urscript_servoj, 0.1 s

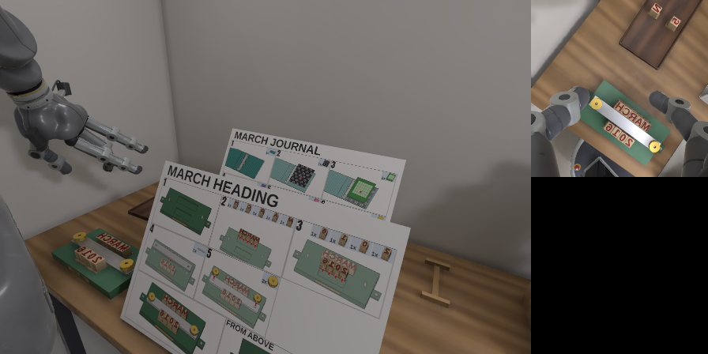R joints -99 20 -39 135 17 5 88, 320 410 1013, 34 29 -89, 72 -69 6, 70, tips 0 -48 176, 30 124 157, 0 45 178, -30 123 158. Torso joints 839. Base. Camera 159 -292 1265, 67 62 -42, 69 -73 2
servoj([-1.7299, 0.3500, -0.6743, 2.3586, 0.2971, 0.0959, 1.5418])
rq_move(138)
set_thumb([0.000, -0.048, 0.176])
set_index([0.030, 0.124, 0.157])
set_middle([0.000, 0.045, 0.178])
set_ring([-0.030, 0.123, 0.158])
set_torso([0.839])
set_base([0.000, 0.000, 0.0000])

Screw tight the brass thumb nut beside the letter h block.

halt
